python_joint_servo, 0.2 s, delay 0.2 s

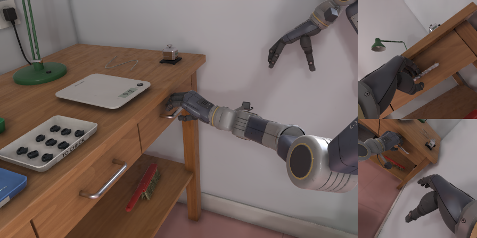R joints 88 25 -50 129 40 -105 -10, 356 -349 813, 0 0 -100, 100 0 0, 96, tips 15 -12 123, 21 106 124, 4 106 125, -13 107 122, -28 104 102. L joints -32 40 -30 33 -96 -44 122, 652 -155 703, 81 -14 -57, -56 10 -82, 28, tips 15 -25 124, 21 -68 126, 4 -69 125, -12 -69 122, -28 -71 109. Torso joints 435. Camera 259 604 1160, 40 -77 -49, -90 -43 -6
right.servo_j([1.528, 0.432, -0.868, 2.243, 0.704, -1.831, -0.180])
right.gripper.move(0.096)
right.move_thumb(0.015, -0.012, 0.123)
right.move_index(0.021, 0.106, 0.124)
right.move_middle(0.004, 0.106, 0.125)
right.move_ring(-0.013, 0.107, 0.122)
right.move_little(-0.028, 0.104, 0.102)
left.servo_j([-0.564, 0.700, -0.518, 0.571, -1.672, -0.772, 2.127])
left.gripper.move(0.028)
left.move_thumb(0.015, -0.025, 0.124)
left.move_index(0.021, -0.068, 0.126)
left.move_middle(0.004, -0.069, 0.125)
left.move_ring(-0.012, -0.069, 0.122)
left.move_little(-0.028, -0.071, 0.109)
torso.move(0.435)

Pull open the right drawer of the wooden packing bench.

left.servo_j([-0.567, 0.710, -0.521, 0.551, -1.674, -0.772, 2.141])
left.gripper.move(0.022)
left.move_thumb(0.015, -0.029, 0.124)
left.move_index(0.021, -0.063, 0.126)
left.move_middle(0.004, -0.065, 0.125)
left.move_ring(-0.012, -0.065, 0.122)
left.move_little(-0.028, -0.067, 0.109)
